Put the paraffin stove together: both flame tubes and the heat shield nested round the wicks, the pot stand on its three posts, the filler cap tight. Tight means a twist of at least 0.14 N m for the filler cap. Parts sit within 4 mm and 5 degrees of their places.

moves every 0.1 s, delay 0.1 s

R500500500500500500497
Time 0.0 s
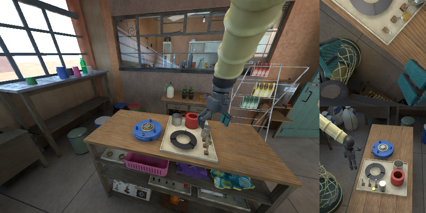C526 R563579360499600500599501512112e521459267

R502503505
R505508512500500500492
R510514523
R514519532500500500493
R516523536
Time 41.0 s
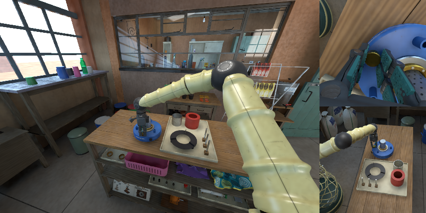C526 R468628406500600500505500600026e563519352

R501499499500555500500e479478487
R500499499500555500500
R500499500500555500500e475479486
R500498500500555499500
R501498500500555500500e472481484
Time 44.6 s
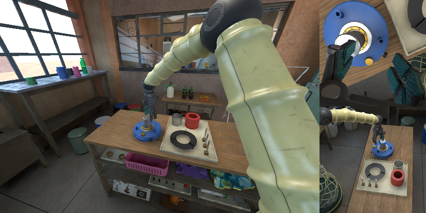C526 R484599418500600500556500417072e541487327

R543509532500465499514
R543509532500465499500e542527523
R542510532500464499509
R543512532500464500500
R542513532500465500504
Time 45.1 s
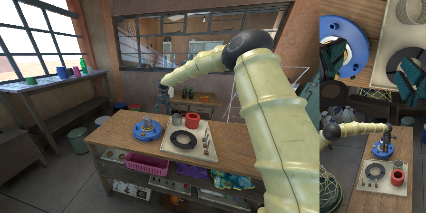C526 R508603436500600500596500471104e564500340

R541515531501466500500
R540517530501466499500e528533516
R538519528500468499500
R534518526500472499500
R525514520501478500500
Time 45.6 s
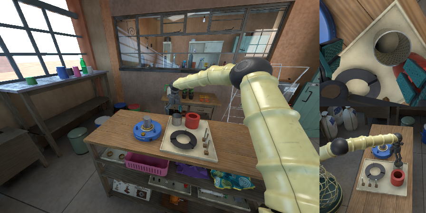C526 R530612453500600499594500534108e580518349

R516509512501485500500
R507503505
hold
R499499500
R499499500500500500500
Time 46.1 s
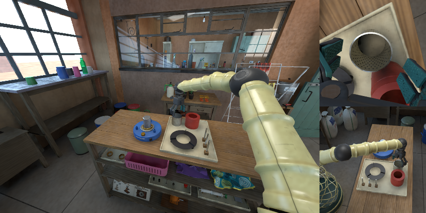C526 R539616459500600500583500555108e583525352

hold
hold
R498511498
R496522498500499500500
R497529499
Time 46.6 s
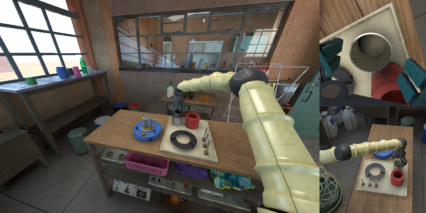C526 R538618459500600500583500555108e583526352

R498528500e501512505
R499519499e503510504
R500509499
R500503499
hold
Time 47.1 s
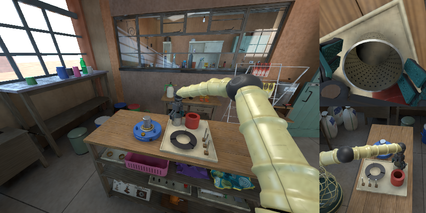C526 R538630459500600500583500556108e583531355

hold
R500499500500500500473
hold
hold
hold
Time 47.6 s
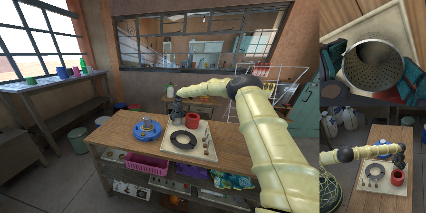C526 R538630459500600500583500556090e583531355

R500499500
R499491500
R499482500
R499478499
R500482499
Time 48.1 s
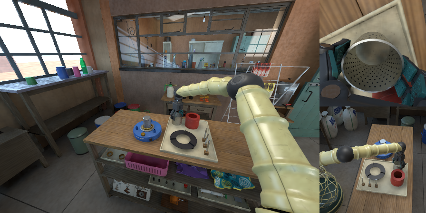C526 R538625459500600500583500556089e583528353

R500490500
hold
hold
hold
R491492495
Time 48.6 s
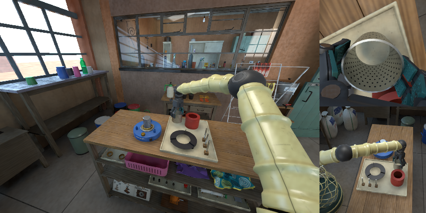C526 R538622459500600500583500556089e583527353

R481484490
R470474486e490482493
R463469483e488480492
R460467481e485478491
R460467480e483478490
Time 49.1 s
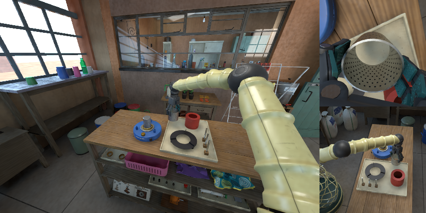C526 R526612453500600500583500556089e579520350

R459466480500500500500e482479490
R459466481e482480490
R459467480e480481491
R458470480e479482491
R455477479e477485492
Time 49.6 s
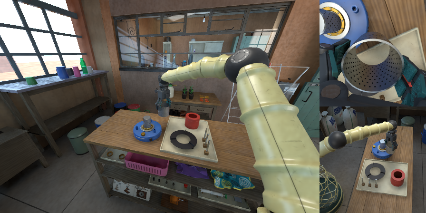C526 R502593441500600500583500556089e567506344

R453486477e475488494
R453496478e475493496
R457503480e477496498
R468507484
R478505489
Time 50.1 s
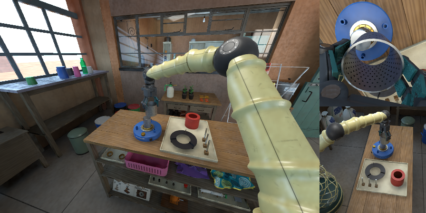C526 R478589430501600500583499556089e554502342

R489502495
hold
hold
hold
R499509500
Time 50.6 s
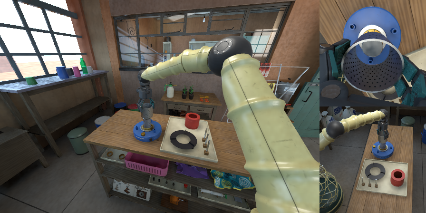C526 R474590428500600500583500556089e553502342

R499519500
R499531500
R500536500e500513509
R500538500e501514510
R500534500e500513509
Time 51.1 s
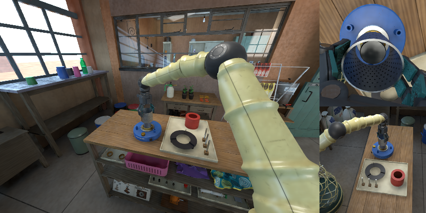C526 R474604429500600500583500556089e552508346

R500526500
R500518499
R500512499
R500510499
R500506500
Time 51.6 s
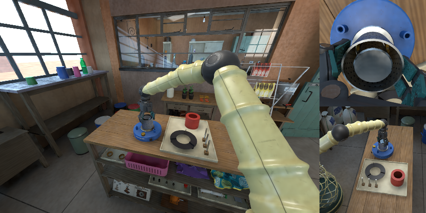C526 R474616429500600500583500556089e551511348

hold
R500501499
hold
R500501499500500500517
hold
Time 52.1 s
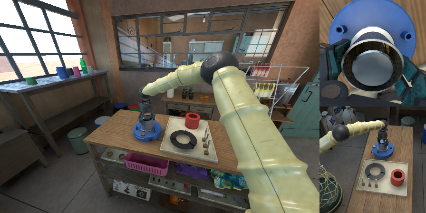C526 R474617429500600500583500556089e551512349

hold
hold
hold
hold
R500488500
R501475500500500500497
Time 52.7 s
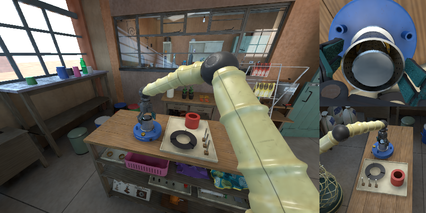C526 R474617428500600500583500556106e551512349

R506461501
R513456503500500500489e514485490
R527462508e523489492
R541475512500500500491e528493494
R550489514e532498496
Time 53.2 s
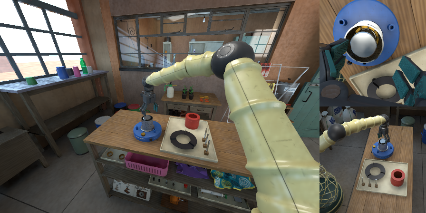C526 R483598431500600500583500556092e557505344

R551498514500500500491e532502498
R552502514e532505499
R552503514500500499491e531506499
R552503514
R552503514500500500491
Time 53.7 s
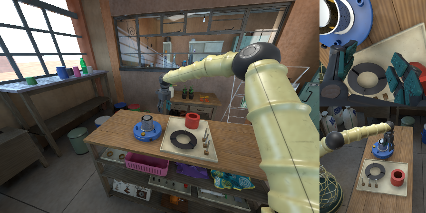C526 R511597438500600500583500556068e574506342

R552503513
R552503513500500499493e527510499
R552505514
R552507515500500499497
R552509514
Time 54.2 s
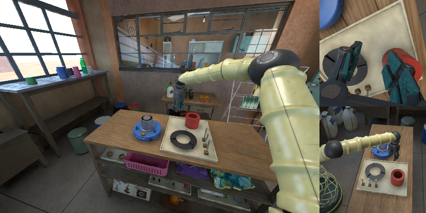C526 R542599447500600500583500556048e592512341

R551510513e523515501
R550513513e523517502
R550515514
R546516512
R541515511500500500503
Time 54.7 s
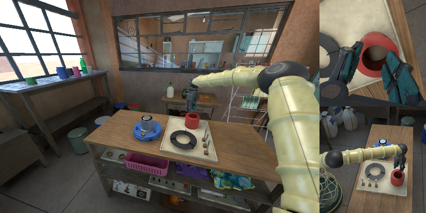C526 R567606453500600500583500556048e601519342

R532510508
R522507505500500499496
R509503502
R501500500
hold
